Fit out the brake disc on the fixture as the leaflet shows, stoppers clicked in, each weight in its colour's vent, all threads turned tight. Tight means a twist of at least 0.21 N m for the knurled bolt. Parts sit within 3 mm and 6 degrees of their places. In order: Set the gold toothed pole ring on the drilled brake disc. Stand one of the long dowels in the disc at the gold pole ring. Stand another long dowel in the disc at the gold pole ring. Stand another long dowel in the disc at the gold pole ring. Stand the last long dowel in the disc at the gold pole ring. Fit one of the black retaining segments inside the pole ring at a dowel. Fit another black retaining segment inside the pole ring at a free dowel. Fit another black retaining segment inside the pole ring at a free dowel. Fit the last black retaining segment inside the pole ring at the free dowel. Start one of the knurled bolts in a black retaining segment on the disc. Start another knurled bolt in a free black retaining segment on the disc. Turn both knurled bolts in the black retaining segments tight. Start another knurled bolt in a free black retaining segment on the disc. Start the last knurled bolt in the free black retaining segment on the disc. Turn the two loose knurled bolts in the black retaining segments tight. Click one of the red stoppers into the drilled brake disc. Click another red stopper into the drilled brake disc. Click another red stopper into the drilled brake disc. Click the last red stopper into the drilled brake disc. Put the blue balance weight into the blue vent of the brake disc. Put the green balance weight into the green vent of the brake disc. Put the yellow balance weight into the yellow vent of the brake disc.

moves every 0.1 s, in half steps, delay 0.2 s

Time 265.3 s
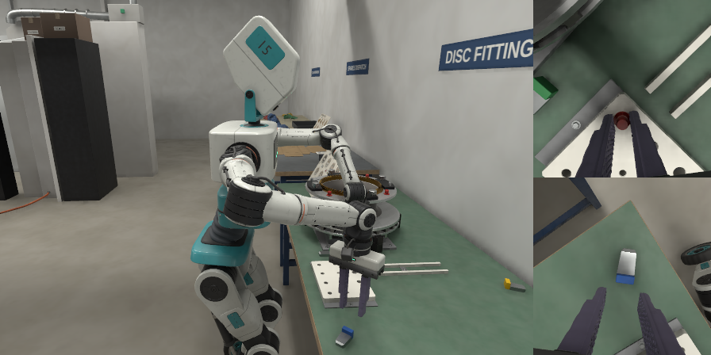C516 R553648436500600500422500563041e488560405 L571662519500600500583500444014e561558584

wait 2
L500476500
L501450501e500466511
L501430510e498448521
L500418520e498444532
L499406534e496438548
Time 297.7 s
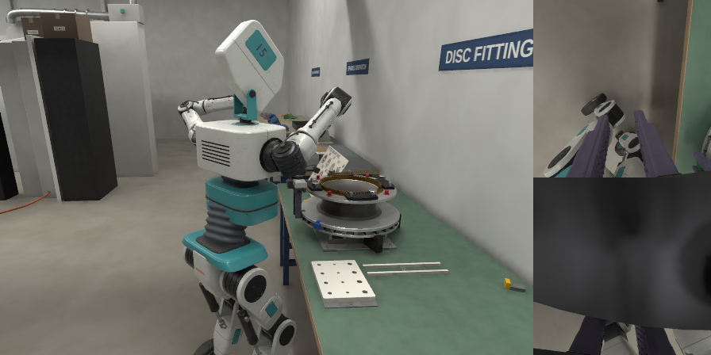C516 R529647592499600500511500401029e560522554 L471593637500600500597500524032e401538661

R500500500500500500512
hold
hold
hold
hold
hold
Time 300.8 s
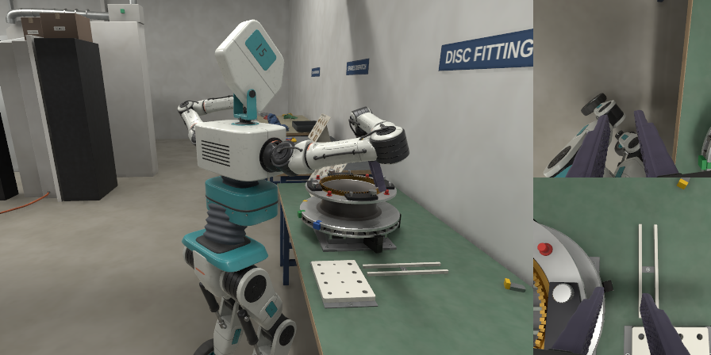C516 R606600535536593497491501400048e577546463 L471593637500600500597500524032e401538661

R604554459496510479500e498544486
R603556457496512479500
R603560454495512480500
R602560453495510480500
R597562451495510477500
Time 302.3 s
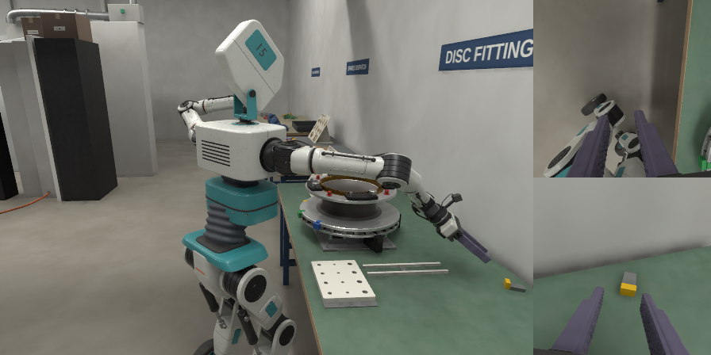C516 R682647498574560469461500408048e586564475 L471593637500600500597500524032e401538661

R526522478496502493500
hold
hold
hold
hold
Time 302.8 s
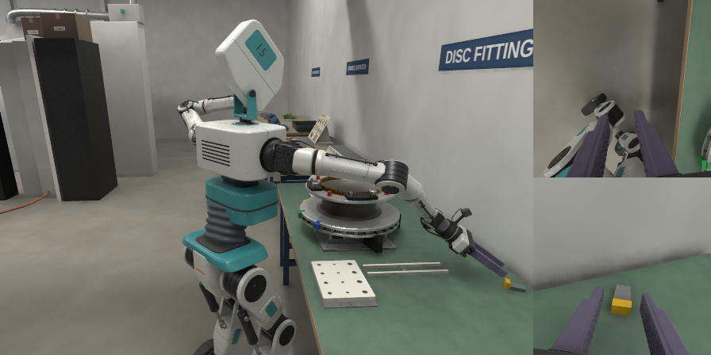C516 R691654492577553465458500409048e589571485 L471593637500600500597500524032e401538661

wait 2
R500500497
hold
R501502499
hold
R500500500
R500502500500502500500
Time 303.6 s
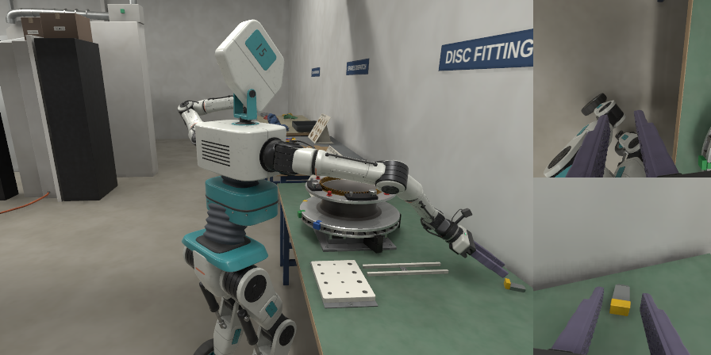C516 R691654492577553465458500409048e589571485 L471593637500600500597500524032e401538661

R510514496
R519530491500504500500
R522536488
R521536491
R520532489
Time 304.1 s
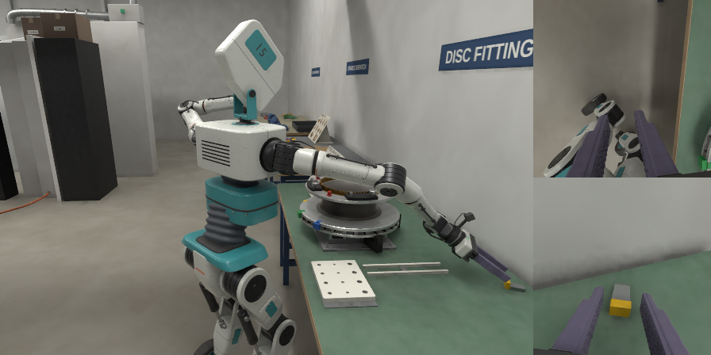C516 R694658490576553463456500410048e589575489 L471593637500600500597500524032e401538661

R517526492
R510514496
hold
hold
R500500500500500500470
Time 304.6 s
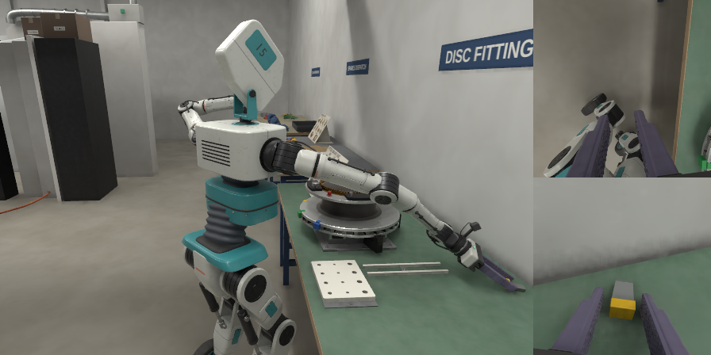C516 R698665488576553463456500410048e588584498 L471593637500600500597500524032e401538661

hold
hold
hold
hold
hold
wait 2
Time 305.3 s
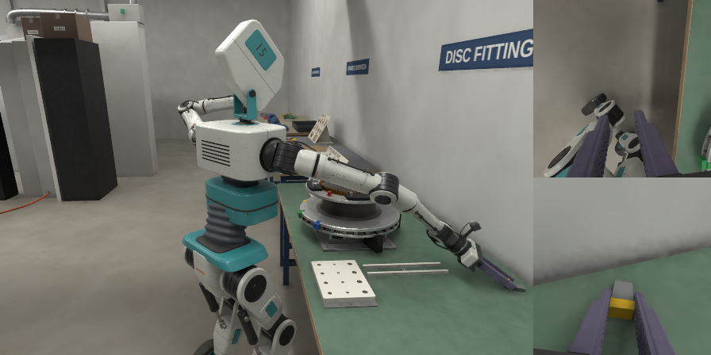C516 R698665488576553463456500410029e588585498 L471593637500600500597500524032e401538661

R496476498500502500500
R487454498500506500500
R449452496500524500500
R408462496500542500500
R385476499500552500500
R374490498500556500500e507486516
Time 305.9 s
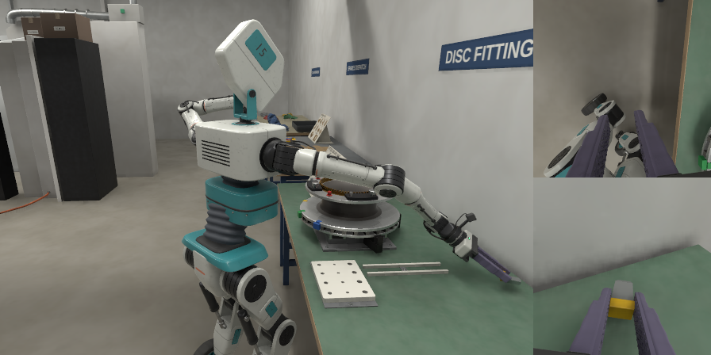C516 R687656488569553451441501419029e590574490 L471593637500600500597500524032e401538661

R371502501499562501500
R375508503499564501500
R405520502499550501500
R442534500499532501500
R472538499499516501500
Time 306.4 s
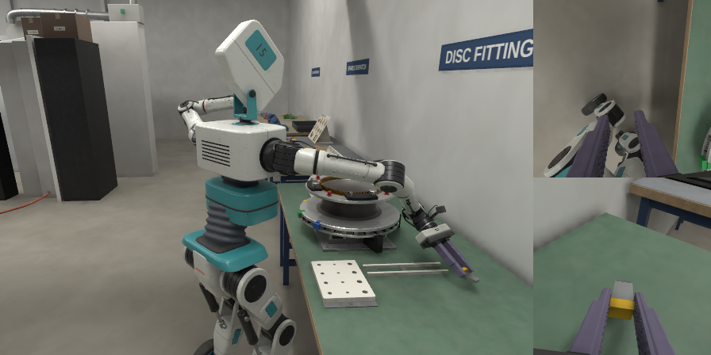C516 R657656489537554424410501456029e591574495 L471593637500600500597500524032e401538661

R492536500
R500528500
R500520500
R500510500
hold
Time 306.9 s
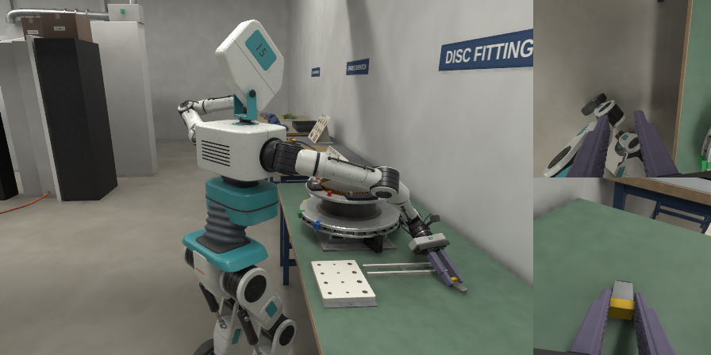C516 R652665488529553420406500466029e590581502 L471593637500600500597500524032e401538661

hold
R500504500500500500519
hold
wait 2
R500496503
R497480514
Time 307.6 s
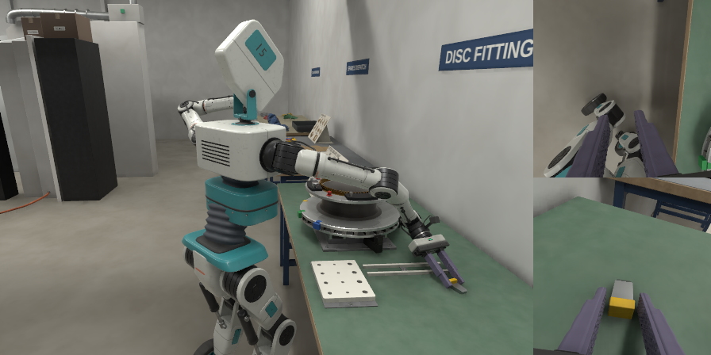C516 R651665488529553420406500466048e590582503 L471593637500600500597500524032e401538661

R491460525
R488450531507502502500
R489452529517502506500
R494476514536500515500
R499502496559500524493
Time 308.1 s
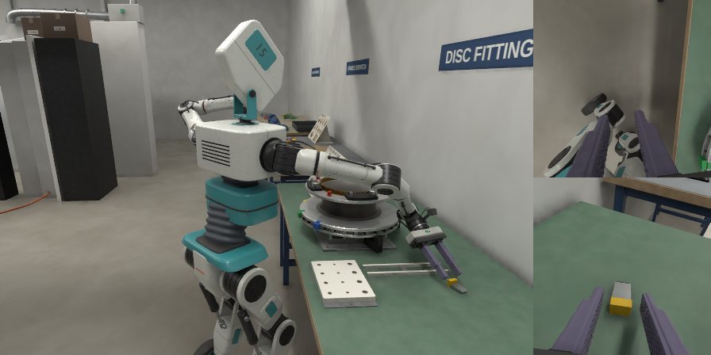C516 R650657494528557423406500466048e591574498 L471593637500600500597500524032e401538661

R502510490570502527500
R503508494572502526500
R500506497569500523500
R500502497562500521500
R503500497548500515500
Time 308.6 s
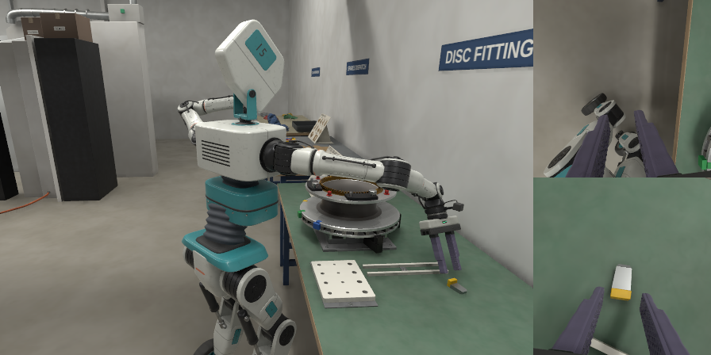C516 R649656494513591462406499466040e586567476 L471593637500600500597500524032e401538661

R503498500532500511500
R500498500517500506500
hold
hold
hold
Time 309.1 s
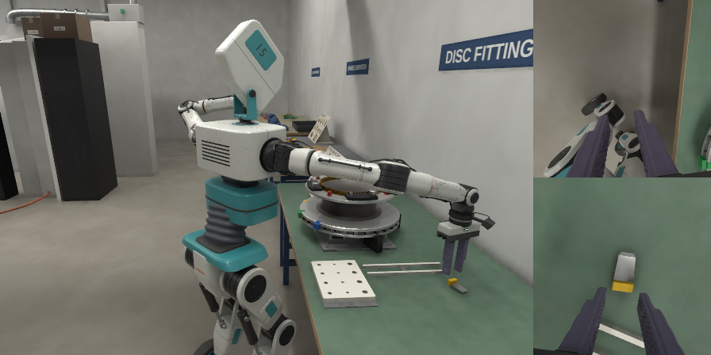C516 R650656494500600500406500466041e582567468 L471593637500600500597500524032e401538661

R501516499
R501532499
R501538499500502500500
R500536497
R499532499
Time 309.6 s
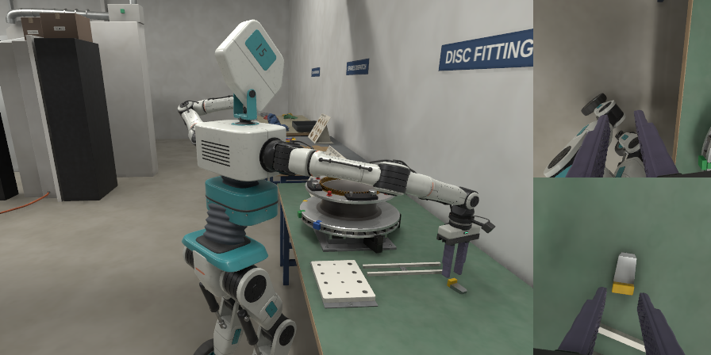C516 R650659494500600500406500466041e583568469 L471593637500600500597500524032e401538661

R500528500
R500516500
hold
hold
R500500500500500500482
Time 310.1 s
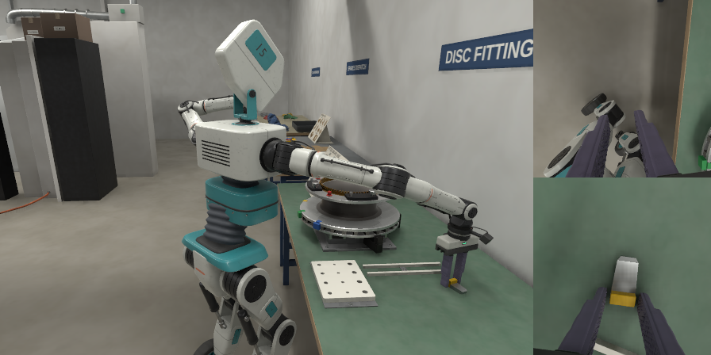C516 R650667493500600500406500467041e584571472 L471593637500600500597500524032e401538661

hold
R500500500
hold
hold
hold
hold
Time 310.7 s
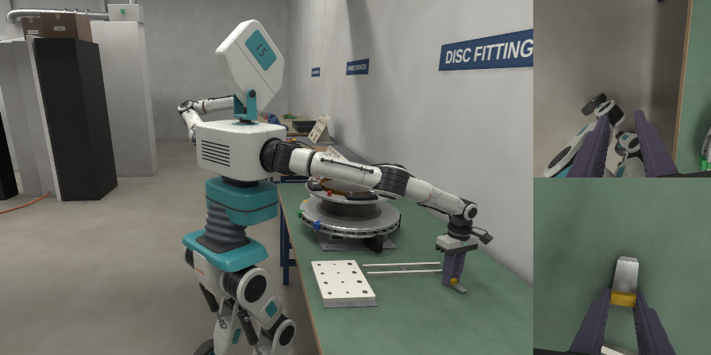C516 R650667493500600500406500467029e584571472 L471593637500600500597500524032e401538661

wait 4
R500498503
hold
hold
R500500500
R500496500
R499476501
R496450510500498500500
R488432534500496500500
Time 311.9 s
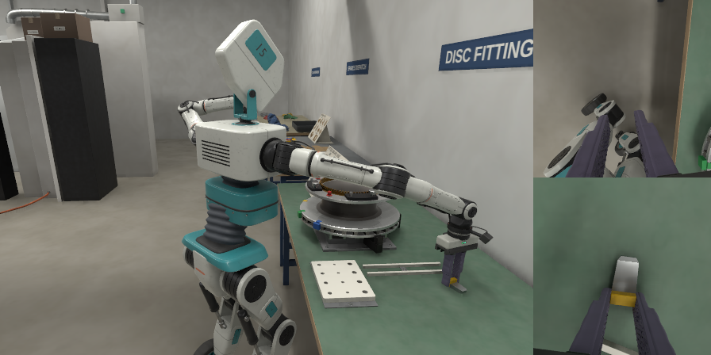C516 R650665494500600500406500467029e583570471 L471593637500600500597500524032e401538661

R480420560500496500500e496470487
R473416573499494501500e499472496
R468416577499492501500e503480503
R467418578501494501500e507484507
R463420580501494501500e507482516
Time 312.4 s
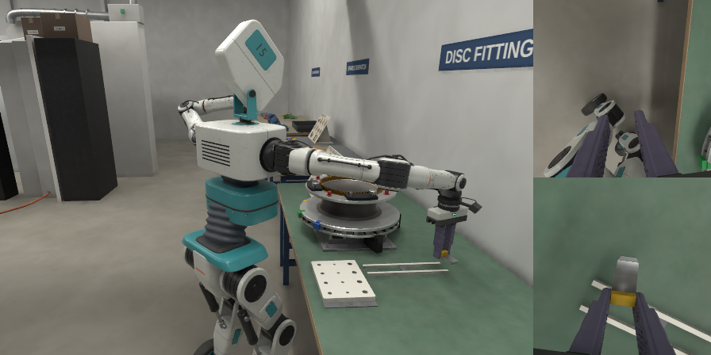C516 R644643510501600500408501462029e582563468 L471593637500600500597500524032e401538661

R458422581500492503500e509478521
R454422580499492501500e512480524
R450424578500492500500
R447428578501492501500
R444432581500492503500
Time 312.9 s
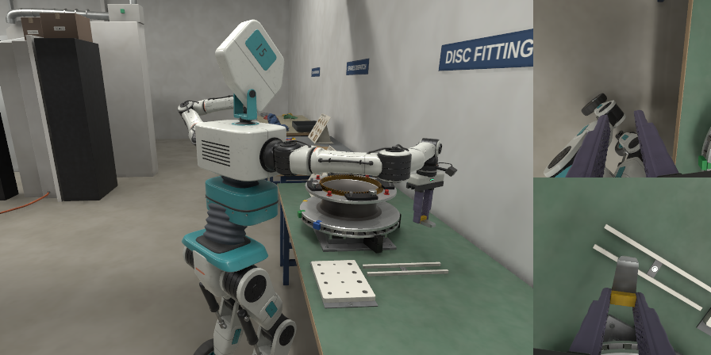C516 R633623530501600500410501456029e584559472 L471593637500600500597500524032e401538661

R440434579500492503500
R436436578500492500500
R432440576500492500500
R426444576501492501500e510468551
R423448576501492501500e507466554
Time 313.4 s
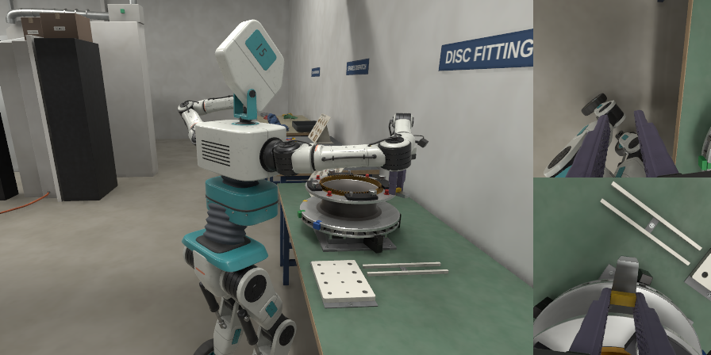C516 R614603554501600500414501449029e589552485 L471593637500600500597500524032e401538661

R419454574500492500500e506468561
R416460574499492501500
R413464571500492503500e497460564
R411468571501490501500e490452562
R406474570501490501500e484448565
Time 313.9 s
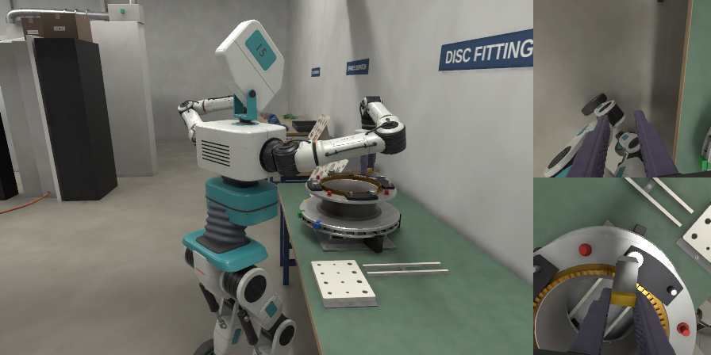C516 R594591573500600499418500443029e590545499 L471593637500600500597500524032e401538661

R404482570501490501500e480454569
R404490570501490501500e478468573
R404496567500490500500
R404500567501488501500
R402508568501486501500
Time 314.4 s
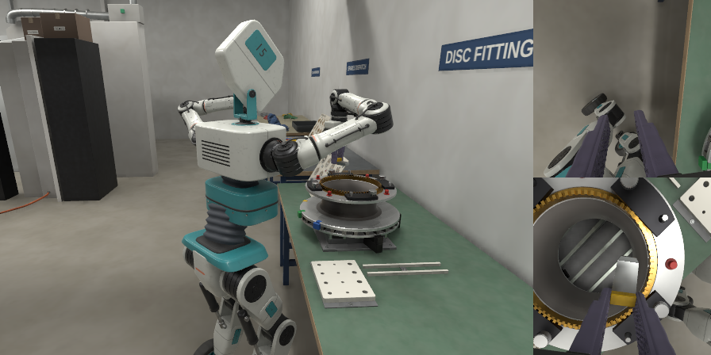C516 R564586594500600499424500435029e584531523 L471593637500600500597500524032e401538661

R405518568501486501500
R406526567503486500500
R409538567503486500500
R415552564500486500500
R426568562500486500500
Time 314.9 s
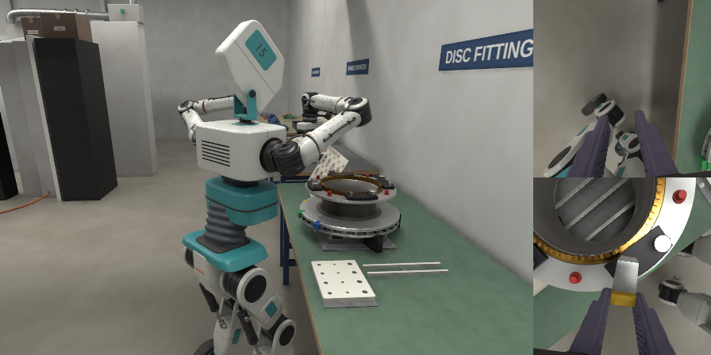C516 R540591611500600500433500426029e575530542 L471593637500600500597500524032e401538661

R436580558503484500500
R454594550503484500500
R469604543503486500500
R486612538501490501500
R501614530501492501500
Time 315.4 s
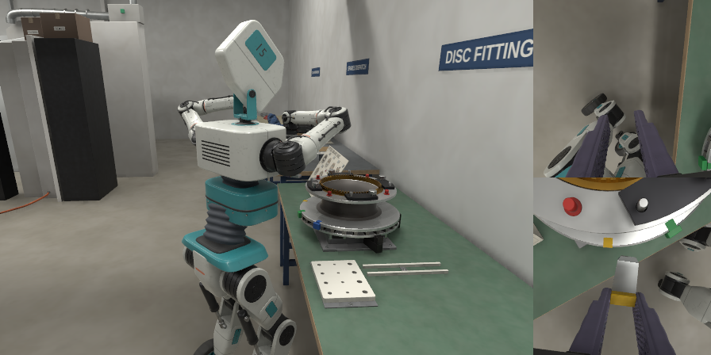C516 R521616628500600499445500416029e561542565 L471593637500600500597500524032e401538661

R514610520503492500500
R522600515503494500500
R521576510501496499500e501552504
R515550505
R507524502
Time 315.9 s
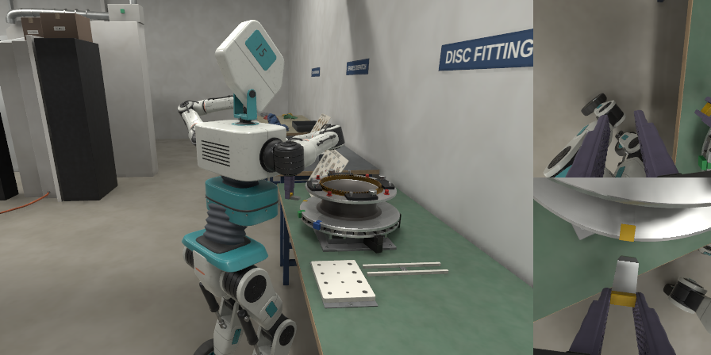C516 R524643633500600500451500413029e559559570 L471593637500600500597500524032e401538661

R503506500
hold
R501500499
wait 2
R509500495
R514502489
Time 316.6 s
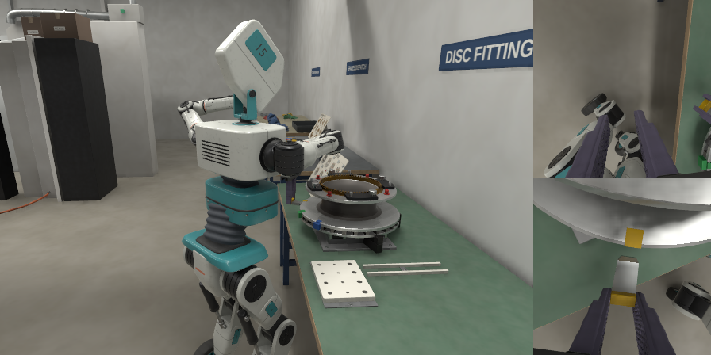C516 R525647634500600500451500413029e559561570 L471593637500600500597500524032e401538661

R514500489501500501500
R516500490
R519500491
R520500489
R526500486
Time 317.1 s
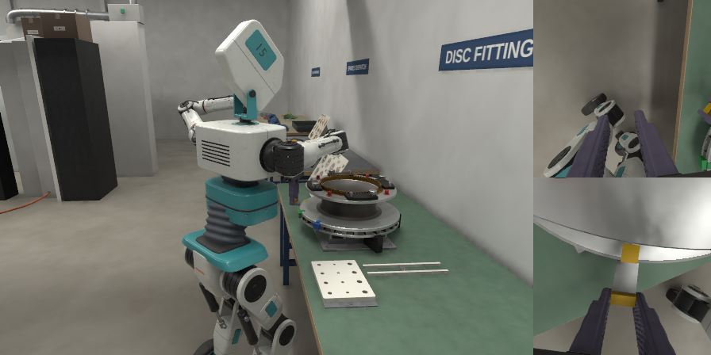C516 R529647631500600501451501413029e564560566 L471593637500600500597500524032e401538661

R529500484
R529500484
R523500486
R513498490497500500500
hold
